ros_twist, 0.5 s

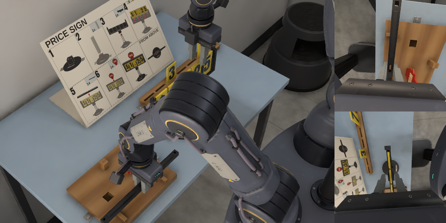R 449 -54 247, -1 0 -100, -100 -1 1, 26. L 359 284 78, 0 0 -100, 100 0 0, 15. Base. Camera -99 715 1086, 43 -50 -75, -76 -65 0

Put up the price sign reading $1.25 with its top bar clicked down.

right_twist: {linear: {x: -0.001, y: -0.202, z: 0.052}, angular: {x: 0.00, y: 0.00, z: 0.00}}
right_gripper: {position: 0.042}
left_twist: {linear: {x: 0.012, y: -0.042, z: 0.229}, angular: {x: 0.00, y: 0.00, z: 0.00}}
left_gripper: {position: 0.000}
cmd_vel: {linear: {x: 0.000, y: 0.000}, angular: {z: 0.000}}
